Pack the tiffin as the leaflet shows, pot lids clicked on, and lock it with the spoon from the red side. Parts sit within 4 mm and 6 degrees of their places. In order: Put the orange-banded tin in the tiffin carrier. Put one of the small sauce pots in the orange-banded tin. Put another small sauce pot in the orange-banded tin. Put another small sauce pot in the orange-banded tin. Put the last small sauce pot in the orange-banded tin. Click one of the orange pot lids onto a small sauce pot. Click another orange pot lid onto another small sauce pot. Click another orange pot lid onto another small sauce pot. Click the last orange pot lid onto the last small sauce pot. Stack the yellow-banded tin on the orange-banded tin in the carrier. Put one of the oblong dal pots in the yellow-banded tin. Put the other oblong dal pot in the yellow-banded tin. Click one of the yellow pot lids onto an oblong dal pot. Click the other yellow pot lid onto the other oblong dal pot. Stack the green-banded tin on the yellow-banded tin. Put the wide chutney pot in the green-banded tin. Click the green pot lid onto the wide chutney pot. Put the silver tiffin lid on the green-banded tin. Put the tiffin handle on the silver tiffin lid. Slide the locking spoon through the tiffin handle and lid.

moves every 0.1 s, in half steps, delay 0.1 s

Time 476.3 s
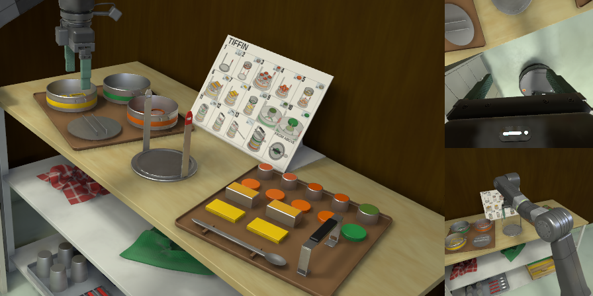C528 R431635569500600500547500412110e368593502

R499498497
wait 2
Re497486497
Re498478495
R499500497e497476497
Re497474497
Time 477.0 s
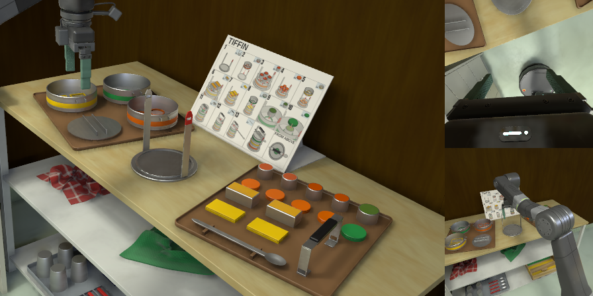C528 R431635569500600500547500412110e368589502

Re497470497
Re498466495
Re497462497
Re499460497
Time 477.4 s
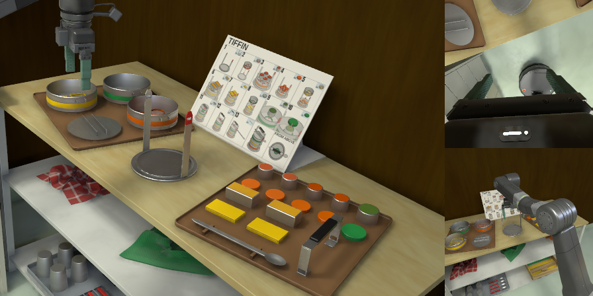C528 R431635569500600500547500412110e368582501

Re499460497
Re499460497
Re498460499
Re500460500
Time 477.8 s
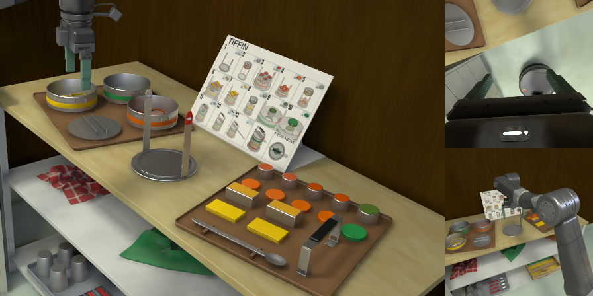C528 R431635569500600500547500412110e368573501

Re500460500
Re501460503
Re501460503
Re501460503
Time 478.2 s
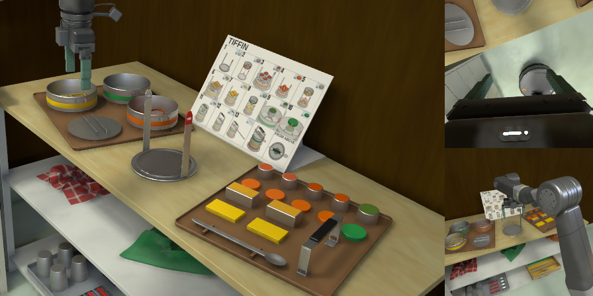C528 R431635569500600500547500412110e368564502

Re503462503
Re502464505
Re503468503
R497496497e503474503
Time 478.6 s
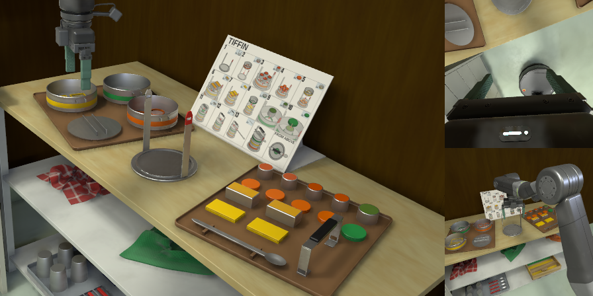C528 R431635569500600500547500412110e369558503

Re501478503
Re501482503
Re503486503
hold
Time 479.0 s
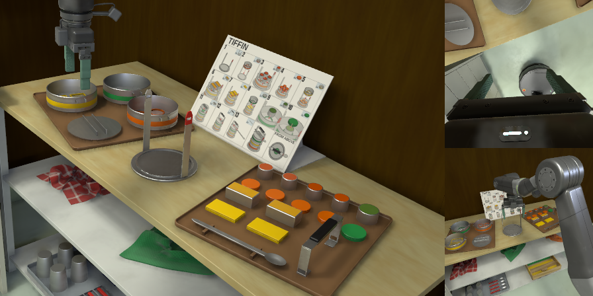C528 R430635569500600500547500412110e369552504

R500496496
hold
hold
hold
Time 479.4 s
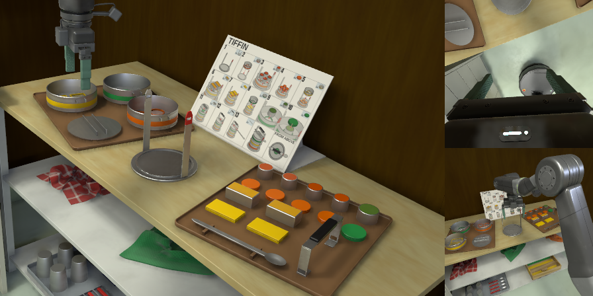C528 R431635569500600500547500412110e369552504

B501500501
B507500504
B517501509
B528502515
B537503521
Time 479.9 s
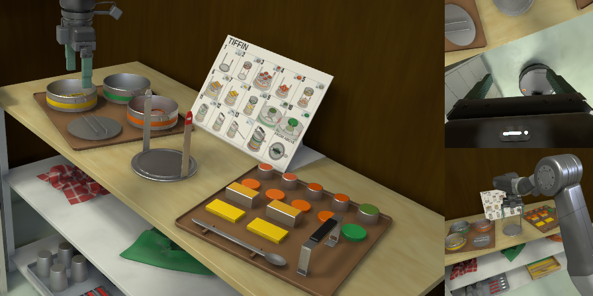C528 R432635572500600500549500413110e374552508

B544503525
B551503529
B557504533
B562505535
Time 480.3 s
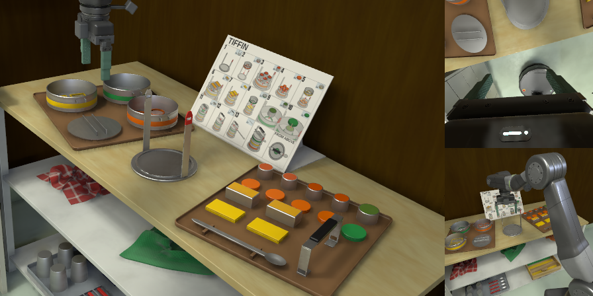C528 R440635590500600500556500417110e388552522

B565506537
B567506538
B567506538
B566505538
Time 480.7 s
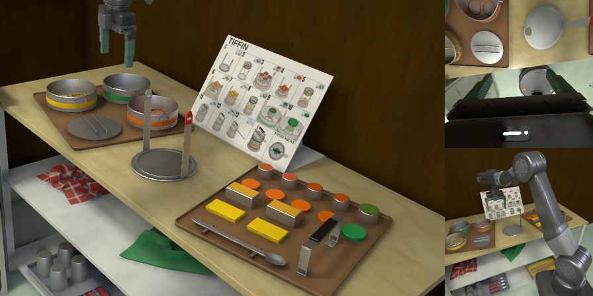C528 R449635616500600500565500424110e405552542

B563505536
B559505534
B553504530
B546503527
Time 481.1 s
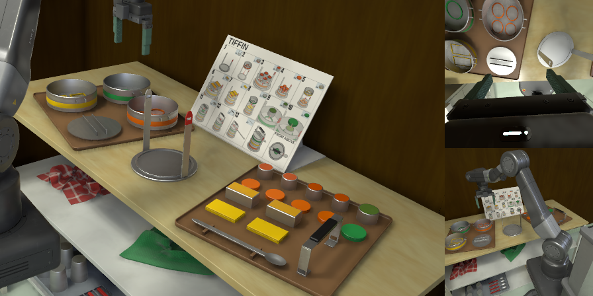C528 R455635641500600500573500431110e418552562

B538503522
B530502517
B521501512
B511501506
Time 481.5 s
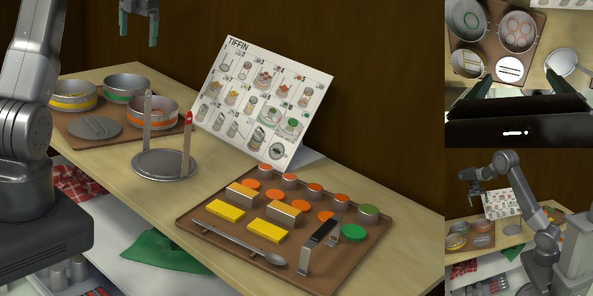C528 R456635655500600500577500436110e423552571

hold
hold
hold
hold
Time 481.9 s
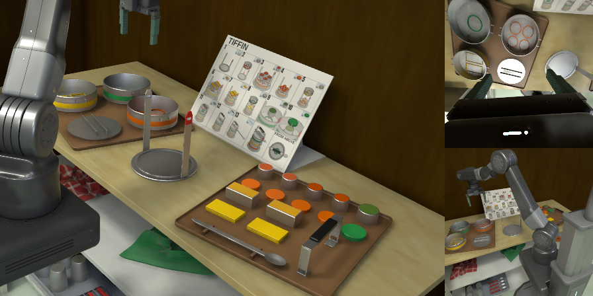C528 R456635657500600500577500436110e424552574

hold
hold
R499498497
hold
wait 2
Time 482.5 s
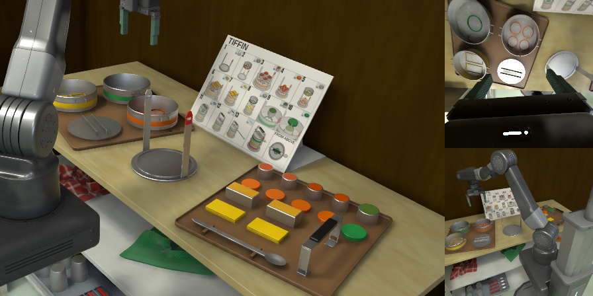C528 R456635657500600500577500436110e425552574

R499506497500494500460
R499514497500486500460
R497526497500476500460
R495534496500468500460
R494540498500464500460
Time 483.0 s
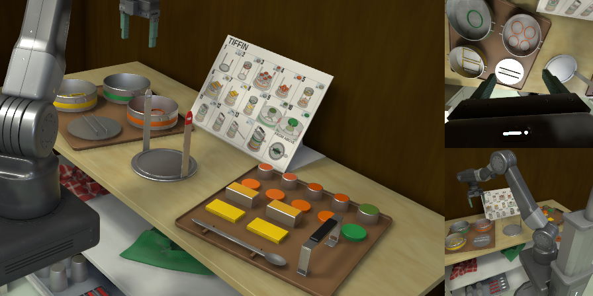C528 R456639658500600499585500448072e425553575

R496542498502462501460
R495542496502462501460
R495542496500462500467
R494542498501462498500
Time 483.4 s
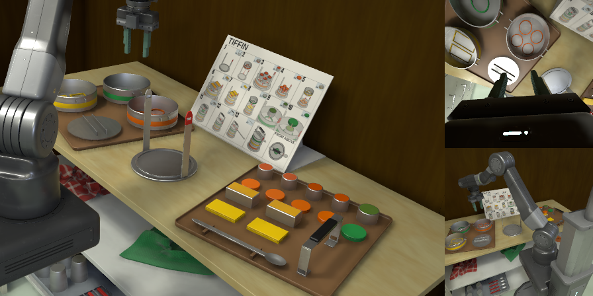C528 R455648658500600500596500471036e425554577

R494544498500462500500
R495542496500462500500
R496542498502462501500
R494540498502462501500
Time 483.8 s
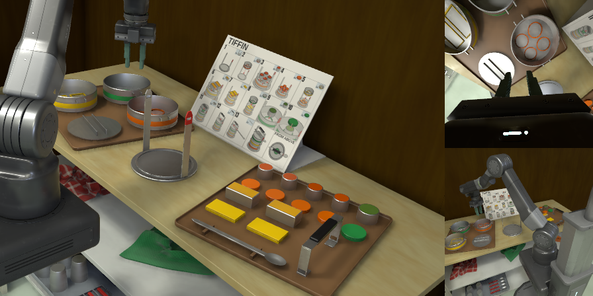C528 R454658657500600499600500500030e425557581

R494542498500462500500
R494542498500462500500
R496542498500464500500
R496536498500466500500
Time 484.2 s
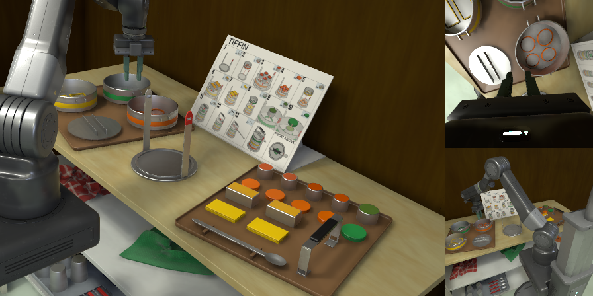C528 R453668658500600500596500529025e425560584

R495530496503472499500
R497522497503480499500
R499512497500488500500
hold
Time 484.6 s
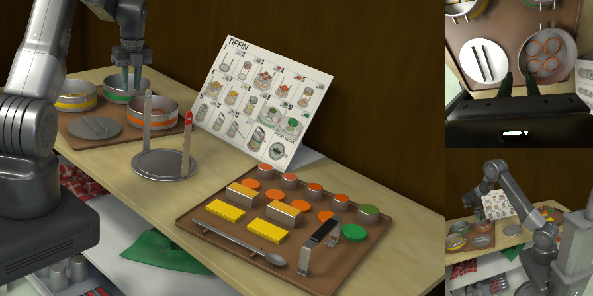C528 R452675658500600500587500549025e425562587

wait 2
R499498497
hold
R500496496
R500496496
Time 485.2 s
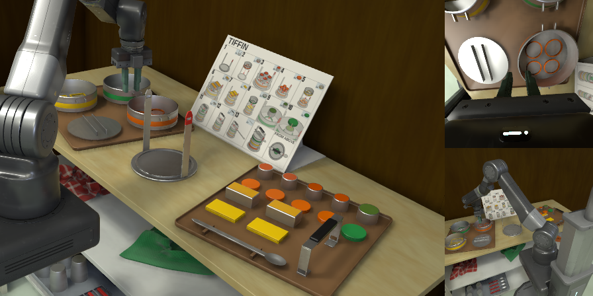C528 R452676658500600500586500550025e425563587

hold
hold
R499516497500498500500
R497536497
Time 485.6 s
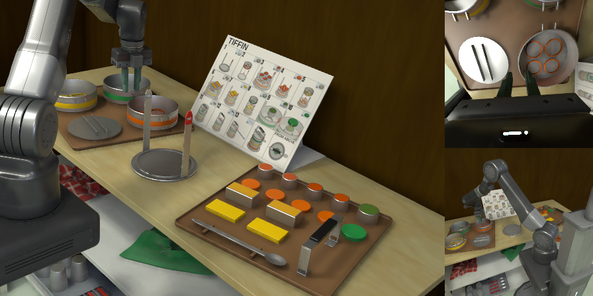C528 R452677657500600500586500551025e425563588

R499564497
R499584497
R501576498
R501552498
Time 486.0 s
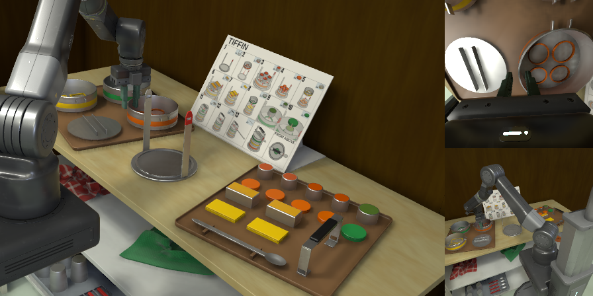C528 R451693657500600499586500551025e426571595

R502526496
R500508496
hold
R499496497500500500475
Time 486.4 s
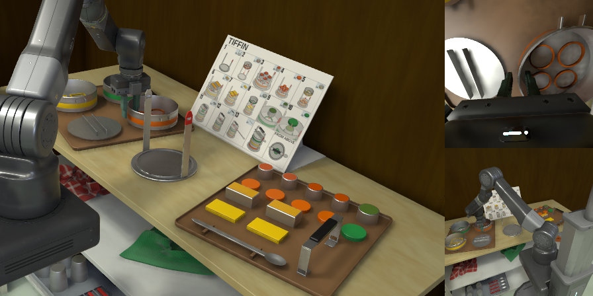C528 R451696657500600500586500551025e426573596

R501498498
hold
hold
hold
R499498497
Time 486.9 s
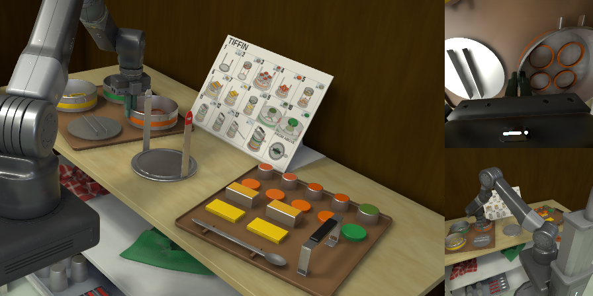C528 R452697657500600500586500551005e426573596

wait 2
R501484498
R502468494
R516448478503498499500
R530434460501496498500
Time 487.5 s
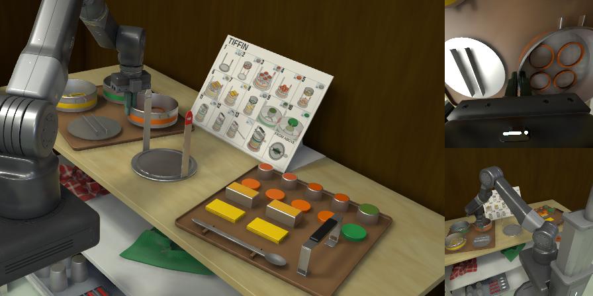C528 R452692657500600500586500551005e426569593

R542426446500494500500
R547426440500494500500
R547426435501494498500
R547426435501494498500
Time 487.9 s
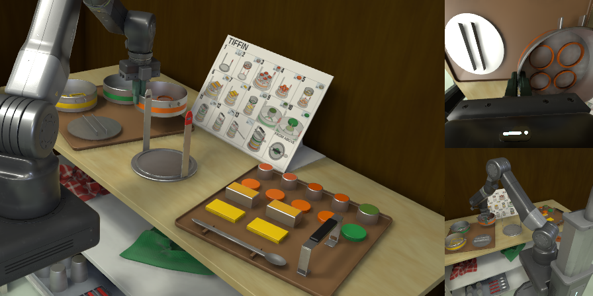C528 R461677645500600500584500555005e430557579

R546428433500494500500
R545430430498492499500
R542432426499492497500
R539434423501494498500
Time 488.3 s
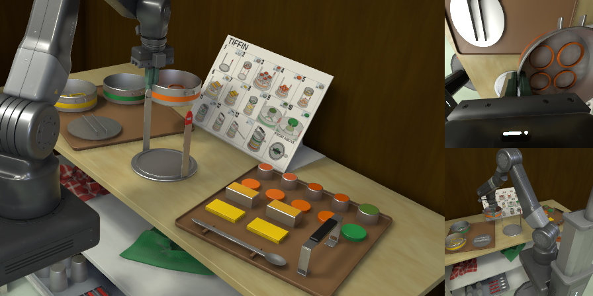C528 R471662630500600500580500559005e432547564

R534438419500494500500
R528442414500494500500
R515450409501494498500
R500460402499494497500
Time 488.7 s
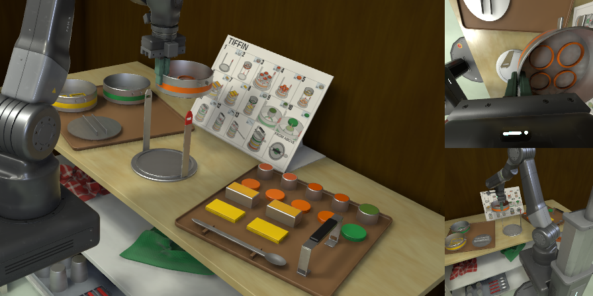C528 R478649612500600500578500563005e430539547

R482474403498492499500
R466488410500492500500
R462498425
R467500445500498500500
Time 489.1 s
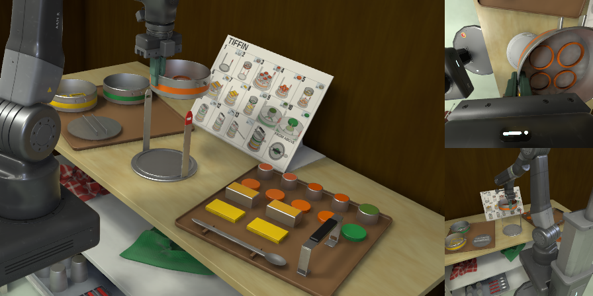C528 R473644592500600500574500567005e422534531

R481500468500498500500
R491500485
R496498494
R499498497501498498500
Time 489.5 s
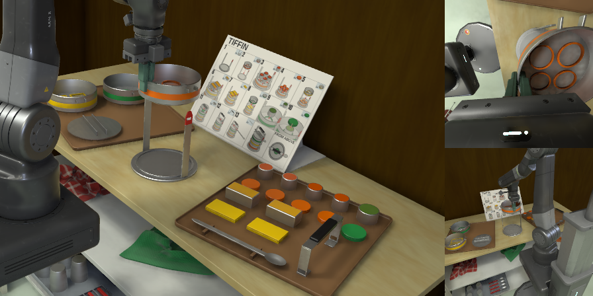C528 R469645585500600500574500568005e420534527

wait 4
R500498500
hold
hold
R499512502501502498500
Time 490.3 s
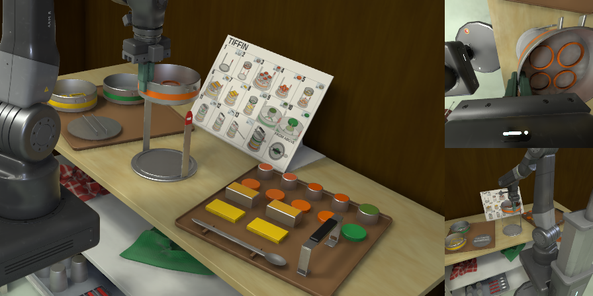C528 R469645585500600500573500568005e420534527

R500526504
R499536502
R500544500
R500552500
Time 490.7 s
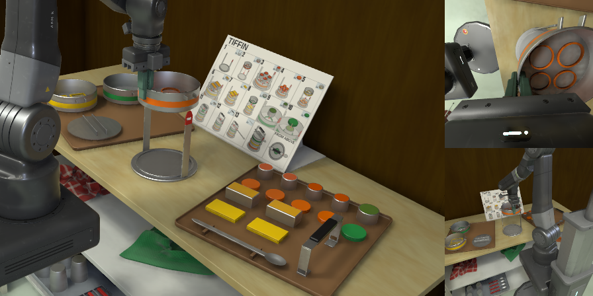C528 R469653586501600500574500568005e423535532

R500562500
R501572498
R501582498
R498594499
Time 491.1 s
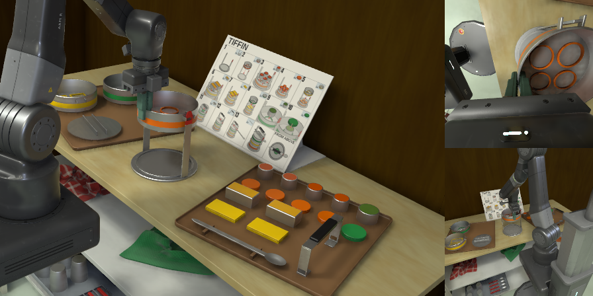C528 R469669586500600500574500568005e429538544

R498602499
R501598498
R501584498
R499560497
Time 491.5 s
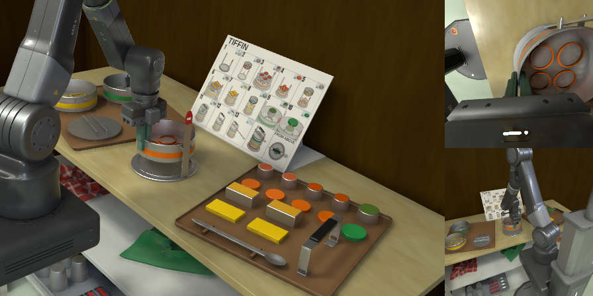C528 R469691586500600500574500568005e438548562

R498534499
R499516497
R501506498500500500512
R501502498
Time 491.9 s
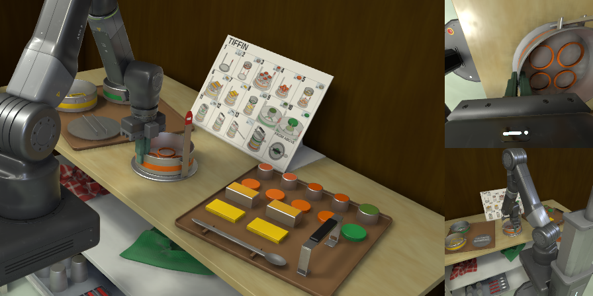C528 R469696586500600500574500568005e441551567

hold
hold
hold
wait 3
R498482499
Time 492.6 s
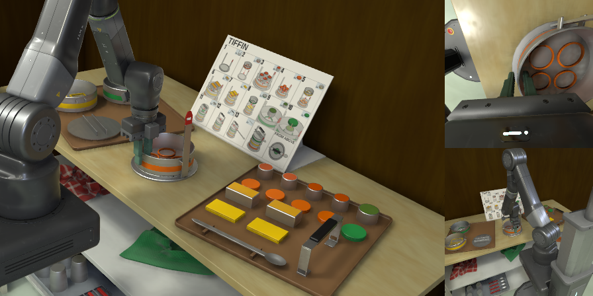C528 R469696586500600499574500568017e441551567

R500464500
R504446502
R512436507502502501500
R535440526502508501500
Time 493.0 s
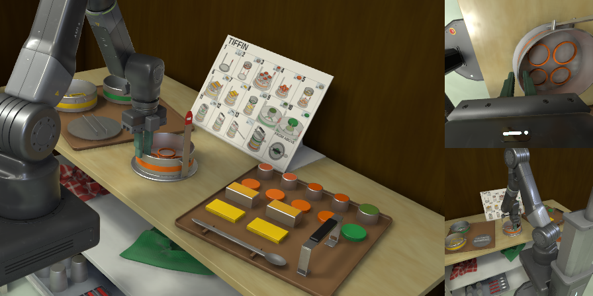C528 R470687587500600500574500567017e437545558

R562450544501514503500
R583464550503518503500
R592474545503520503540
R597482537504520502540
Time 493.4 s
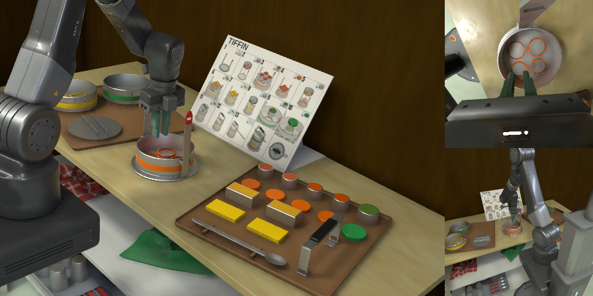C528 R484678596499600502581500559017e443547558

R602488530506518502540
R604492520504518502540
R605496509504520502540
R605502499504520500529
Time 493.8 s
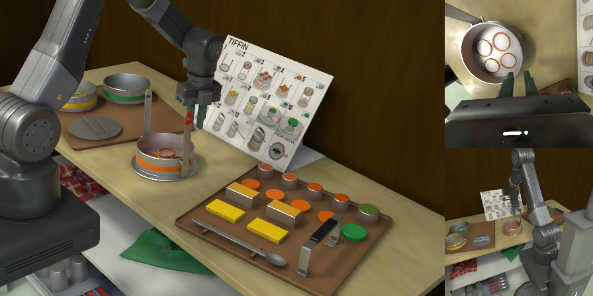C528 R507675602497600505589501547042e456553560

R605506488504518500500
R604508479504518500500
R601510471504518502500
R598514463504518500500
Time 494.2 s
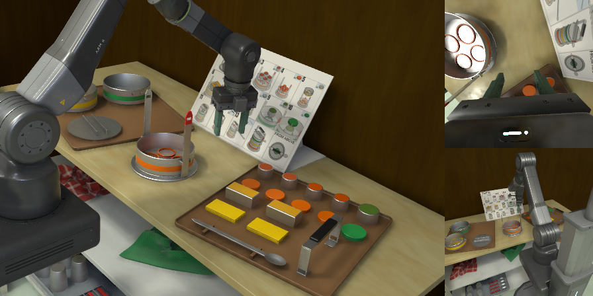C528 R530677598497600508594500533060e470561560

R597516456504520500500
R593514450504520500500
R590514447504518500500
R589514444504518500500
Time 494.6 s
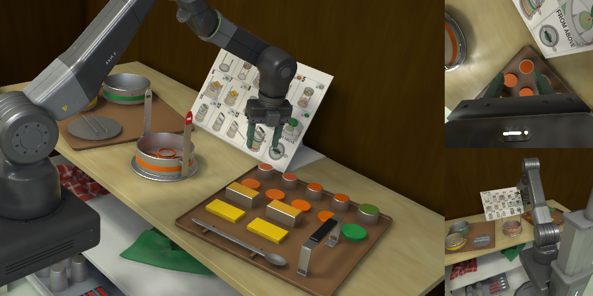C528 R552680588497599512598500519060e483569555

R587514443504518500500
R587512443504518500500
R585508449504518500500
R573504461504516500500
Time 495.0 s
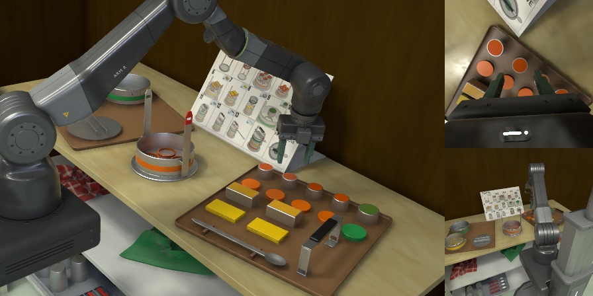C528 R571684576499599516600501506060e495579548

R557500474503512499500
R534498486501506498500
R517496496501504498500
R505496498
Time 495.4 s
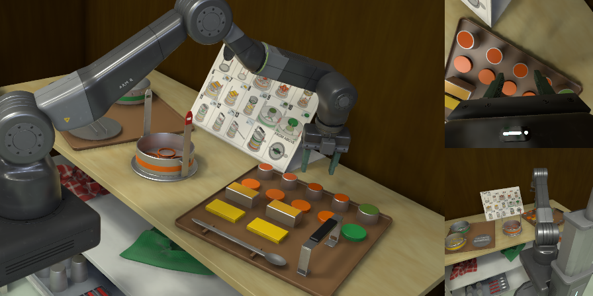C528 R582684571500598517600500498060e500585546

hold
hold
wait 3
R497496503
hold
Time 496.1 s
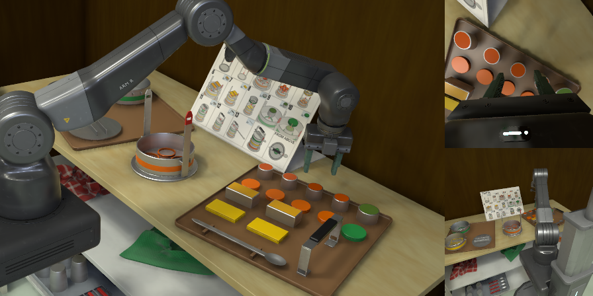C528 R583684570500598518600500497060e500585546

hold
R496498498
hold
R498500499
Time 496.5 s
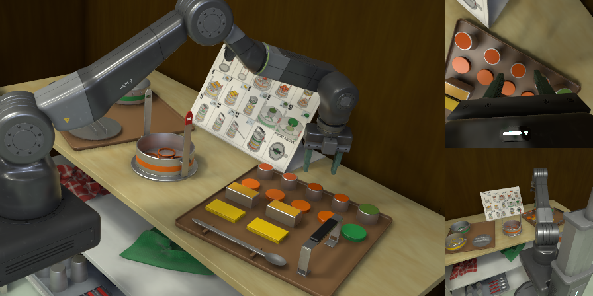C528 R582684570500598518600500497060e500585546

R496510500
R493524501
R495546502
R497562501
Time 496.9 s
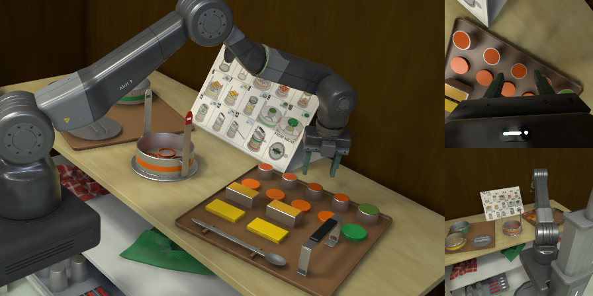C528 R582688571500598518600500497060e501587547

R498556499
R498538499
R498518499
hold
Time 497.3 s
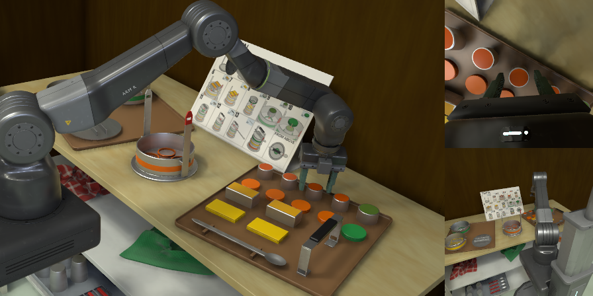C528 R582699571500598518600500497060e504592548

hold
R497496501500500500468
R497498501
hold
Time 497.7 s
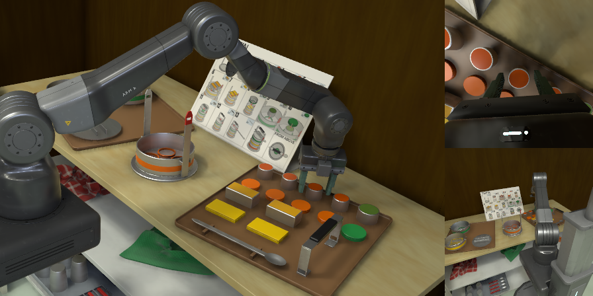C528 R582699571500598518600500497048e504592548

hold
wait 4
R498484499
R495466502
R480442511
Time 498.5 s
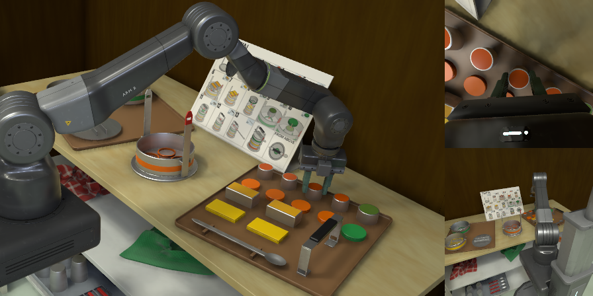C528 R582697571500598518600500497041e503590547

R459428524
R437432536
R419450544
R408468544
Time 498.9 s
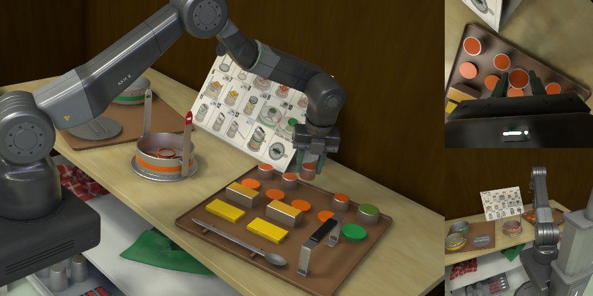C528 R572684577501598518600500497041e492576550

R402476541
R399482540
R399486540
R398488537
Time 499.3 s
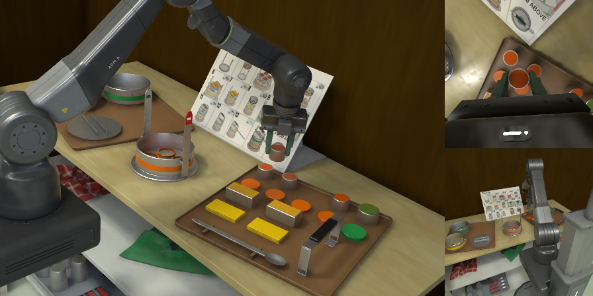C528 R551680586501598518600500497041e478564553

R398490535
R397492533
R397494533
R397492533
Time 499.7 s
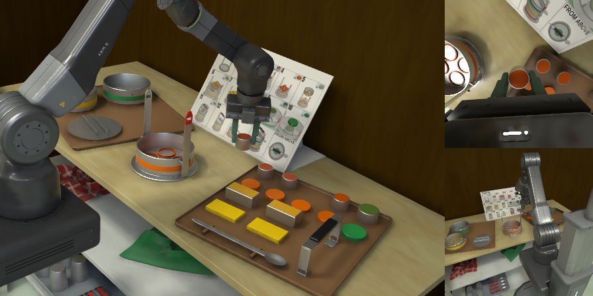C528 R529678594501598517600500497041e465556556

R395492532
R396494530
R398494531
R398494531
